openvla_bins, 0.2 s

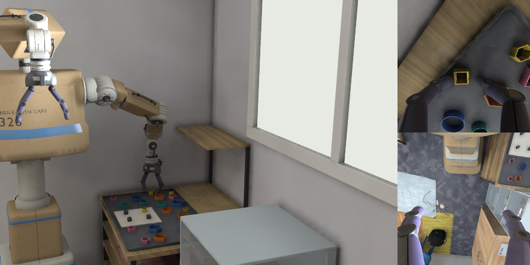R -491 -49 1450, -2 98 21, 90 -8 43, 126, tips 0 -74 146, 0 74 147. L -228 286 2235, -2 98 21, 91 10 -39, 36, tips 0 27 146, 0 -26 146. Base. Camera 781, 1 -98 -21

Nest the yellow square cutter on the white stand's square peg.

128 128 128 128 128 128 255 128 128 128 128 128 128 128 128 128 128 128 127 73 128 128 128 128 128 128 128 128 128
